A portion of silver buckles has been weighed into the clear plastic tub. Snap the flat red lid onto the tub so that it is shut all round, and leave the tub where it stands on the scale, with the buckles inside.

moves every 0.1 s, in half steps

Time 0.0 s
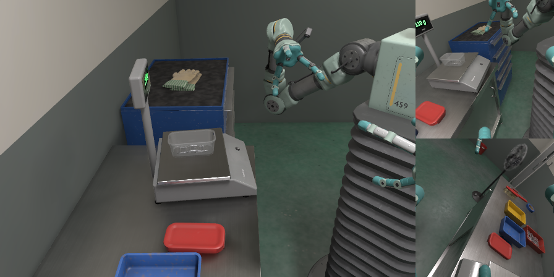C531 R561596495503531405401485492142t500418647i571541647m429541647e563647561 L586598397462516591585468541142t500582647i571459647m429459647e655639356

R504498500 L504498500
R491502495500504498500
R472506485501508494500
R445514471503518488500
R419520458504524481500
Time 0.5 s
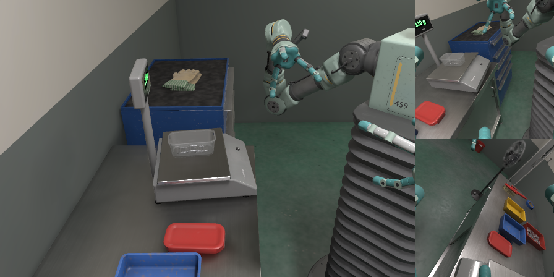C531 R557597493500532405401488496142t500418647i571541647m429541647e564647561 L586598397463516591585468541142t500582647i571459647m429459647e655639356

R402528445506532477500
R393532438506534475500e483496488
R391540432505536473500e478496480
R392544428505538473500e471498473
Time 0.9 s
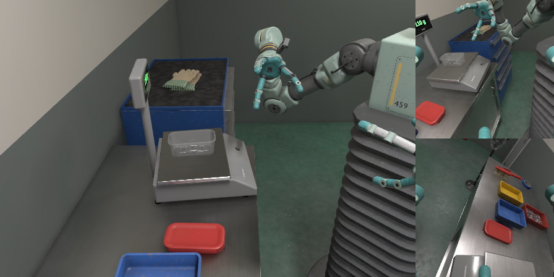C531 R539603483489535407401502513142t500418647i571541647m429541647e562646560 L586598397462516591585467541142t500582647i571459647m429459647e655639356

R396550424507538473500e469496469
R402552421507538473500e462494464
R408556419507538473500e459494456
R412560418509538473500e457496450
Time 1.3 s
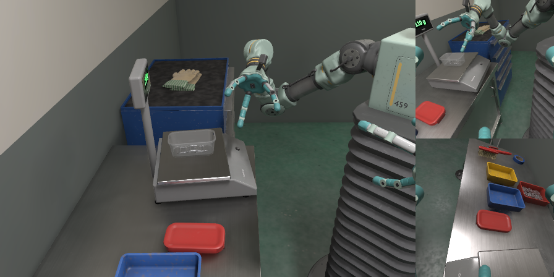C531 R522612470476542413407517533142t500418647i571541647m429541647e557646554 L586598397463516591585468541142t500582647i571459647m429459647e655639356

R418564418509538473500e458498442
R422564419509538473500e457498434
R428566423509538473500e461500427
R434566426511538473500e458490436
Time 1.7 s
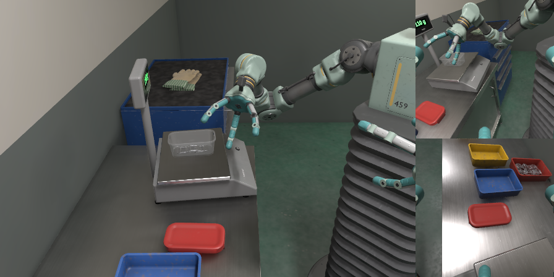C531 R508624457466552421420528553142t500418647i571541647m429541647e550645545 L586598397463516591585468541142t500582647i571459647m429459647e655639356

R441564429511538473500e455474446
R445562433513538473500e451462455
R448562439513538473500e451458453
R452560442513538473500e453458448
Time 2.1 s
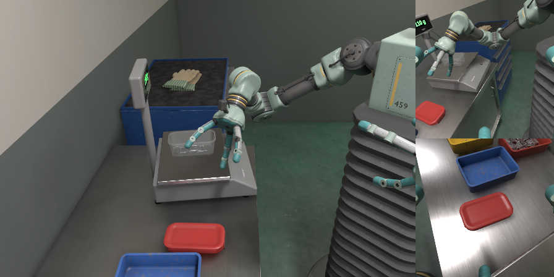C531 R498635446460563434438535570142t500418647i571541647m429541647e543640537 L586598397463516591585468541142t500582647i571459647m429459647e655639356

R455560448514538475500e454458444
R459556452514538475500e456456440
R463554455516538474500e456450438
R466552457516538474500e458446436
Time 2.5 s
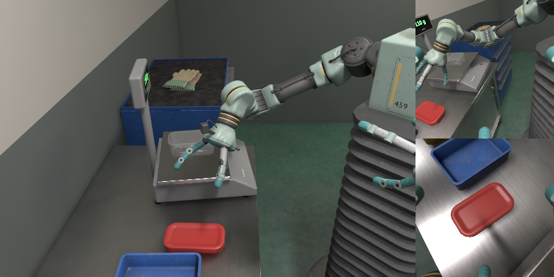C531 R491646438458575448460536584142t500418647i571541647m429541647e536633528 L586598396463516591585467541142t500582647i571459647m429459647e655639356

R468548461516538476500e461446431
R472546465516538476500e469452427
R475542468516538476500e476462422
R479538470514536477500e480464422
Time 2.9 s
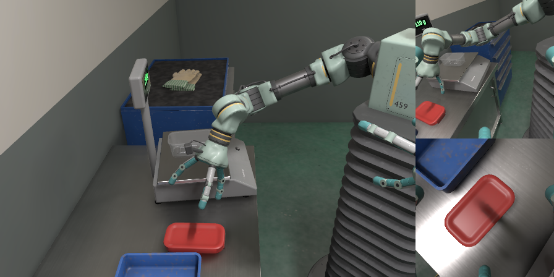C531 R485655432460584465485532594142t500418647i571541647m429541647e530625517 L586598396463516591585468541142t500582647i571459647m429459647e655639356

R484532475512530481500e485468429
R488524481511524485500e490474441
R493514489507516491500e494482456
hold
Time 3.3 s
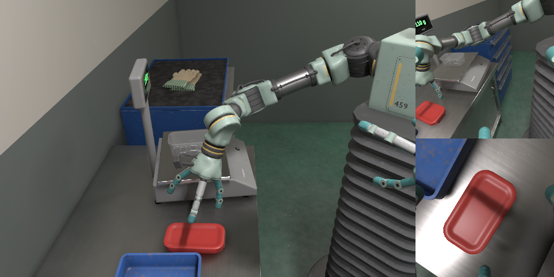C531 R483660428464590476502526596142t500418647i571541647m429541647e528620508 L586598396463516591585467541142t500582647i571459647m429459647e655639356

hold
hold
R502498500500500500500
hold
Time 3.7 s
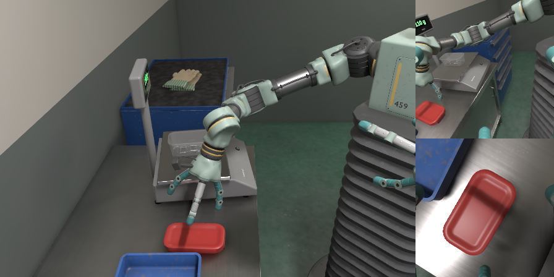C531 R483660428464591477504526597142t500418647i571541647m429541647e528620507 L586598396463516591585468541142t500582647i571459647m429459647e656639356

R502500500502500498500
R502506500505500493500
R500516500509500485500e497484470
R500530498514500477500e495474454
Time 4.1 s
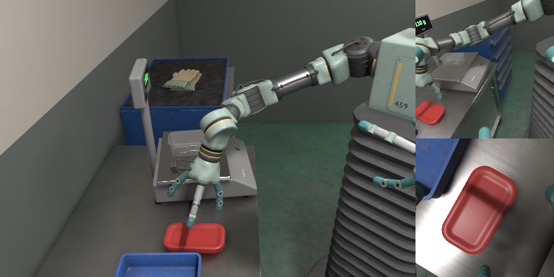C531 R482663428469593481505522597142t500418647i571541647m429541647e528619505 L586598396462516591585468541142t500582647i571459647m429459647e655639356

R498540498519500468500e496464434
R498548498523500464500e498458414
R498550498524500461500e508462395
R498556498523500464500e519468382
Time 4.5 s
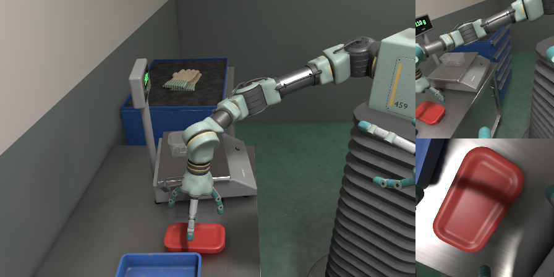C531 R482671428489599493508508599142t500418647i571541647m429541647e527613494 L586598396462516591585467541142t500582647i571459647m429459647e655639356

R500560498517500470500
R502558502512500481500
R502550504
R505544506
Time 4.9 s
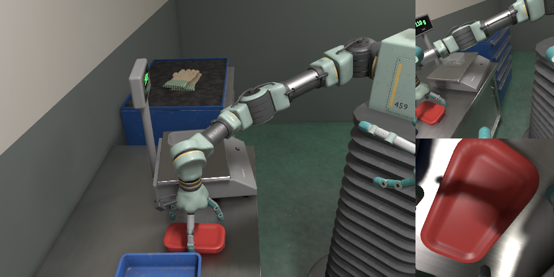C531 R482681427500600500508500600142t500418647i571541647m429541647e531612478 L586598396463516591585467541142t500582647i571459647m429459647e655639356

R505538506
R504524504
hold
hold
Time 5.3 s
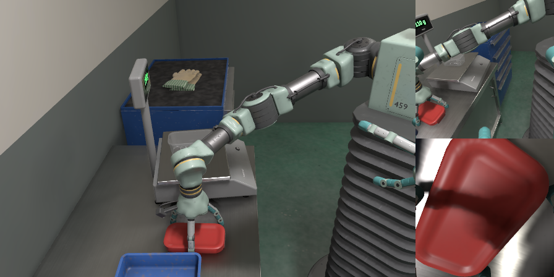C531 R482686427500600500508500600142t500418647i571541647m429541647e533614475 L586598396463516591585468541142t500582647i571459647m429459647e655639356

R506498503
hold
Rt500501500i499500500m501500500
Rt500505500i496498500m504498500
hold
Rt500504500i496498500m504498500
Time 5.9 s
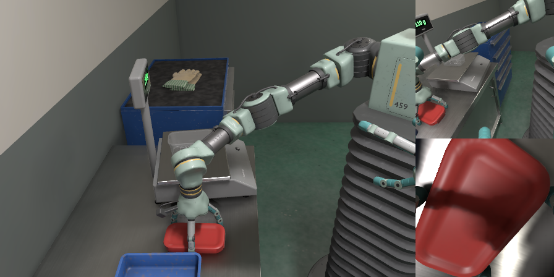C531 R482686427500600500508500600135t500424647i565538647m435538647e533614475 L586598396463516591585468541142t500582647i571459647m429459647e655639356

Rt500503500i497498500m503498500
Rt500503500i497498500m503498500
Rt500503500i497498500m503498500
Rt500503500i497498500m503498500
Rt500503500i497498500m503498500
Rt500503500i497498500m503498500
Rt500499500i500499500m500499500
Rt500503501i495497501m505497501
Rt500504501
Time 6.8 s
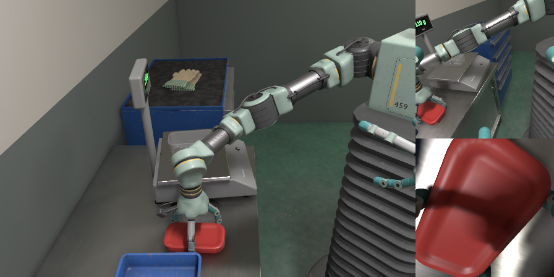C531 R482686427500600500508500600127t500427647i562535647m438535647e533614475 L586598396463516591585468541142t500582647i571459647m429459647e655639356

R504484504t500506501i493497501m507497501
R504464504
R504434504498500502500i494496501m506496501
R504408504498500504500
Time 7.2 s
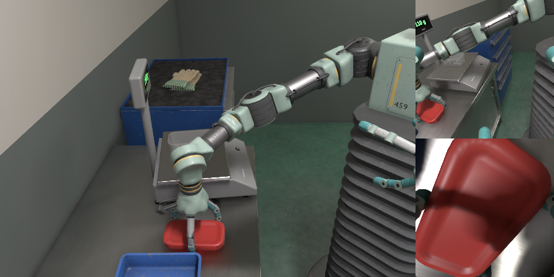C531 R482682427500600500508500600125t500428647i561535647m439536647e532612478 L586598396463516591585467541142t500582647i571459647m429459647e655639356

R507388509499498506500
R506378518499498510500
R502382540497496512500
R498396566496496517500
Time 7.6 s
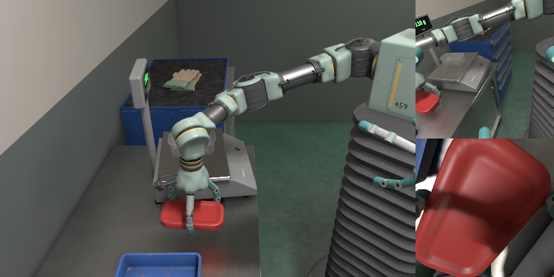C531 R482663430494600499507501600125t500428647i561535647m439535647e526603488 L586598396463516591585468541142t500582647i571459647m429459647e655639356

R495412591496494519500e480474619
R494422605496494520500
R491426609496494520500
R491430611498494520500
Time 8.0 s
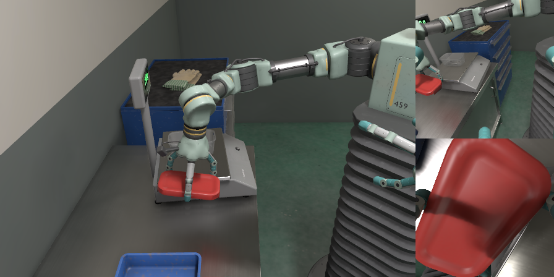C531 R480650445483598496503505600125t500428647i561535647m439535647e523599510 L586598397463516591585468541142t500582647i571459647m429459647e656639356

R491430611498494520500
R493430611498494520500
R492432607496494520500
R494434601496494519500
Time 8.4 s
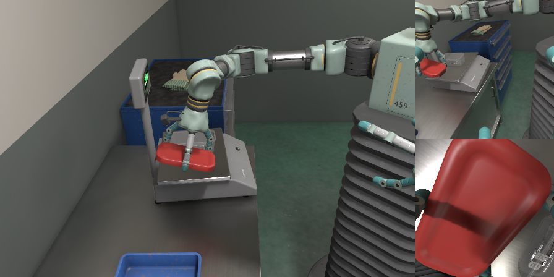C531 R477639463472596493499507600125t500428647i561535647m439535647e525594530 L586598396463516591585467541142t500582647i571459647m429459647e656639356

R494444587498496516500
R497454569499498512500
R498468542499498508500
R500482522
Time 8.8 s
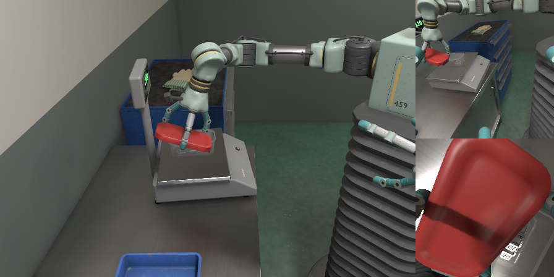C531 R476631476464593491497508600125t500428647i561535647m439535647e528591542 L586598397463516591585468541142t500582647i571459647m429459647e656639356

R503492508
hold
hold
hold
hold
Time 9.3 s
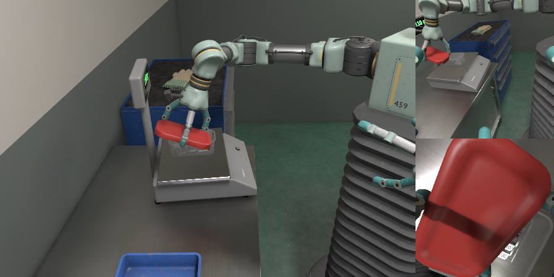C531 R476630477464593491496508600125t500428647i561535647m439535647e529591543 L586598397463516591585468541142t500582647i571459647m429459647e656639356

hold
R504494500
R506492499
hold
hold
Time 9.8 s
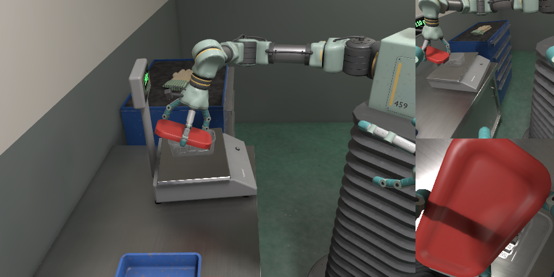C531 R476630477464593491496508600125t500428647i561535647m439535647e529591543 L586598397463516591585467541142t500582647i571459647m429459647e656639356

hold
R508502519502500496500
R512508541501498492500i495495501m505495501
R519518572502498484500
R524522596504496480500
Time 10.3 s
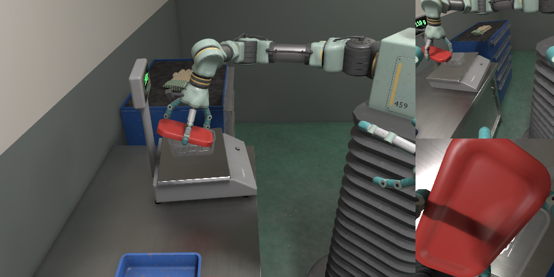C531 R477631482468594491496508600125t500428647i561535647m439535647e530591547 L586598396463516591585467541142t500582647i571459647m429459647e656639356

R527528614506496475500
R528530620505496473500
R525530608505496473500
R517530589505496473500
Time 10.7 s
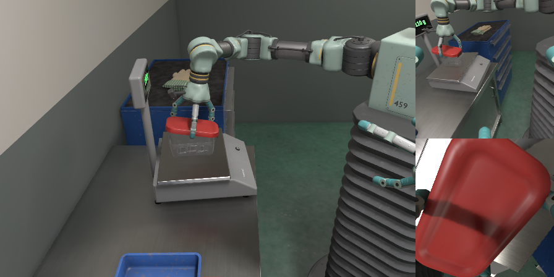C531 R481637501482598494494505600125t500428647i561534647m439534647e536591559 L586598397463516591585468541142t500582647i571459647m429459647e656639356

R503530550508498477500
R490530517508498481500
R484528500503500488500
R484526500497500492500
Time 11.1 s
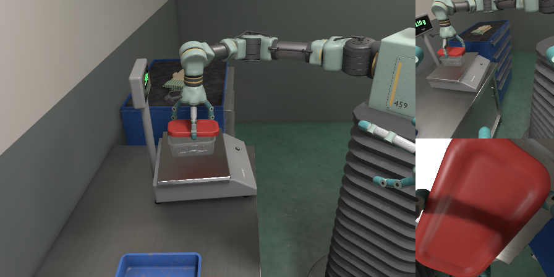C531 R480642507493600497493502600125t500428647i561534647m439534647e535592557 L586598397462516591585467541142t500582647i571459647m429459647e656639356

R488520501491500495500
R492512501489500493500
R498512496491500491500
R503512492493500489500
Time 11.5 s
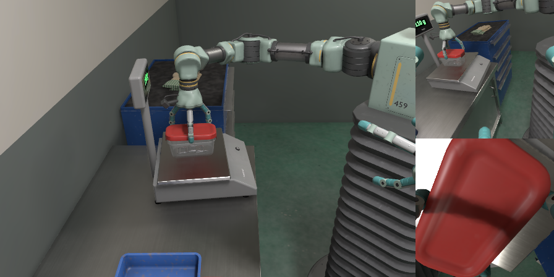C531 R478646507498600492494508600125t500428647i561534647m439534647e535593556 L586598397463516591585468541142t500582647i571459647m429459647e656639356

R505510487499500492500
R507506485506500495500
R505506489514500501500
R506506495517500504500
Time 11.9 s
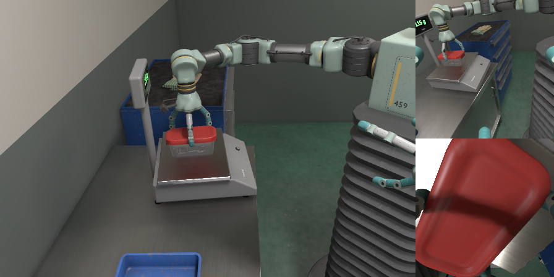C531 R479648505502600494494506600125t500428647i561534647m439534647e533594553 L586598397463516591585467541142t500582647i571459647m429459647e656639356

R506504499
hold
R504498502
R504498502502500500500
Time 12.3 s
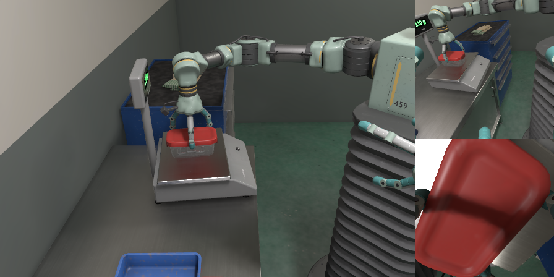C531 R479649505500600499494501600125t500428647i561534647m439534647e533594552 L586598397462516591585467541142t500582647i571459647m429459647e656639356

hold
hold
hold
hold
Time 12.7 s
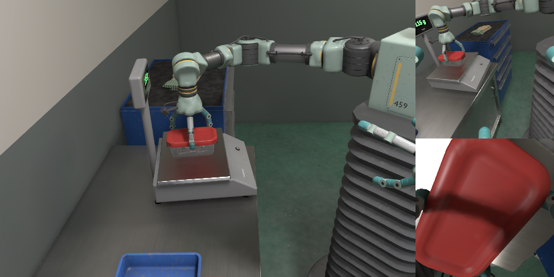C531 R479649505500600500494500600125t500428647i561534647m439534647e533594552 L586598397463516591585467541142t500582647i571459647m429459647e656639356

Rt500502501i497498501m502498501
Rt500501500i500500501m500500501
Rt500499500i501501500m499501500
Rt500497500i502501500m498501500
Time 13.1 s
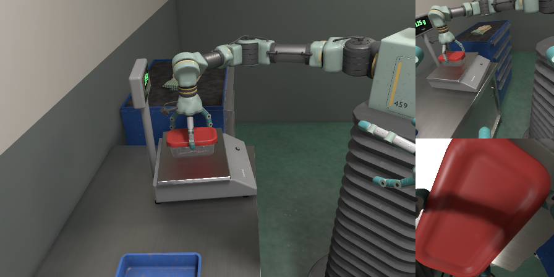C531 R479649505500600500494500600128t500427647i562535647m438535647e533594552 L586598397463516591585467541142t500582647i571459647m429459647e656639356

R504498500t500496500i503502500m497502500
Rt500493500i507504500m493504500
Rt500493500i508505500m492505500
Rt500496500
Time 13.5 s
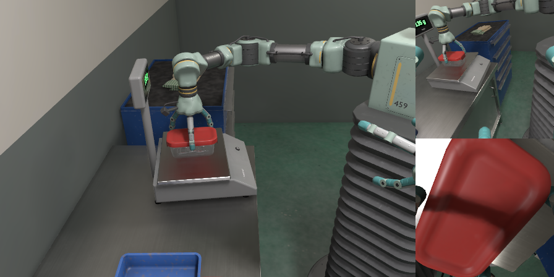C531 R479649505500600500494500600142t500419647i569539647m431539647e533594552 L586598397463516591585467541142t500582647i571459647m429459647e656639356

R502496500
hold
R502484500
R504462500
R505448491
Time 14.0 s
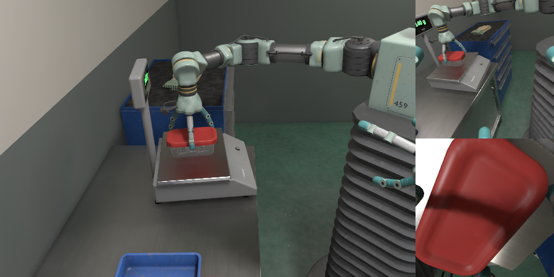C531 R479647505500600500494500600142t500418647i571541647m429541647e533593552 L586598397463516591585467541142t500582647i571459647m429459647e656639356

R506446475
R507460453
R507476431
R509494427
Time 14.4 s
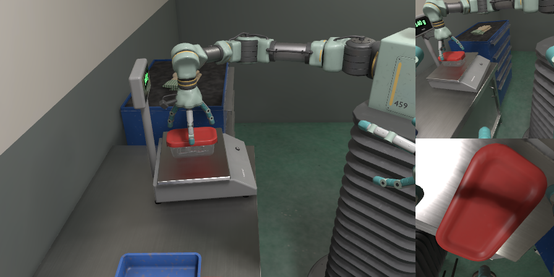C531 R480641499500600500494500600142t500418647i571541647m429541647e531591548 L586598397463516591585468541142t500582647i571459647m429459647e656639356

R508508441498500500500
R506518463
R504522483
R503522494
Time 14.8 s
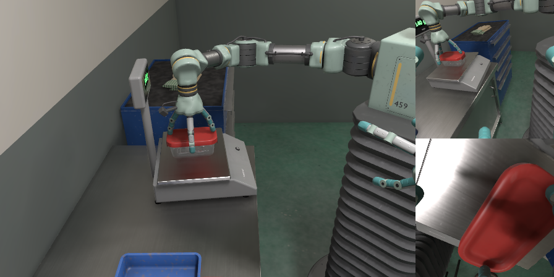C531 R480643491500600499494501600142t500418647i571541647m429541647e529592543 L586598396463516591585467541142t500582647i571459647m429459647e656639356

R504520500
R504520500m501500500
R502524502i499499500m501499500
R502526502
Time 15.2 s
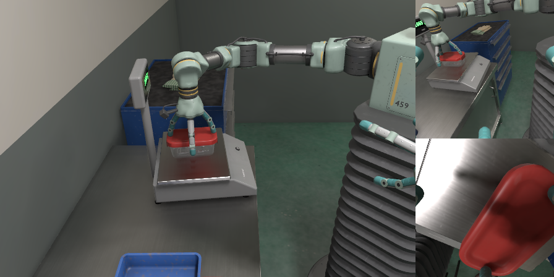C531 R480644491500600500494500600142t500418647i572543646m429543646e528593542 L587598396462516591585468541142t500582647i571459647m429459647e656639356

Rm501497501 L498498502
Ri498497501m501496501
Ri497496501
Ri497496502m501495502
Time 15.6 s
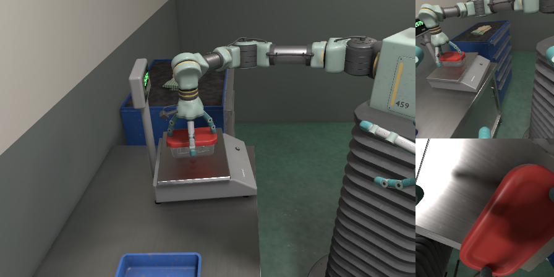C531 R480645491500600501494499600142t500418647i573543645m428544645e528593542 L587598396462516591585468541142t500582647i571459647m429459647e655639356

Ri496495502m502494502
R503514506i496495503
R503478506i496494503m502493502
R502436504
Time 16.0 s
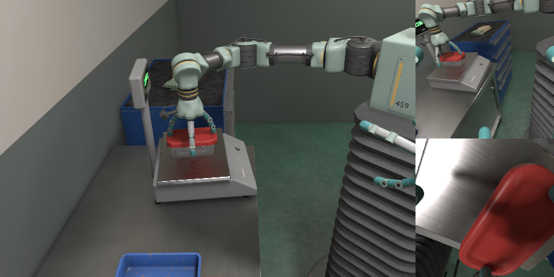C531 R480645491500600502494498600142t500418647i572541646m429542646e528592542 L587598396463516591585468541142t500582647i571459647m429459647e655639356

R506414497494500503500i495495503
R513412493495500509500i500501500m500501500
R524428482494500521500i502503499m500503499
R533438473493500531500
